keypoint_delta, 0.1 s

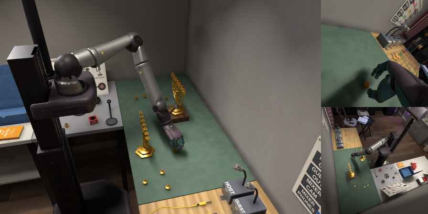R 89 959 996, 1 100 0, 70 0 -72, 36, tips 15 21 124, 24 73 126, 6 72 126, -10 40 66, -21 39 60. Base. Camera 1024, 0 58 82, 100 0 0

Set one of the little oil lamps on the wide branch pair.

R501528502501499495494499501t500500500i500500500m500500500r500500500l500500499 B500500500
